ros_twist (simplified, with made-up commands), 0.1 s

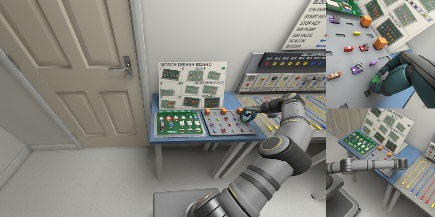R 469 -336 37, -9 14 -99, 89 46 -2, 8, tips 13 24 105, 13 53 106, 6 37 56. Base. Camera 23 153 550, 74 -5 -67, -6 -100 0

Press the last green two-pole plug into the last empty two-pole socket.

twist: {linear: {x: -0.005, y: 0.006, z: -0.021}, angular: {x: 0.00, y: 0.00, z: 0.00}}
gripper: {position: 0.000}
thumb: {thumb_x: 0.000, thumb_y: 0.000, thumb_z: 0.000}
index: {index_x: 0.000, index_y: 0.000, index_z: 0.000}
middle: {middle_x: 0.000, middle_y: 0.000, middle_z: 0.000}
cmd_vel: {linear: {x: 0.000, y: 0.000}, angular: {z: 0.00}}
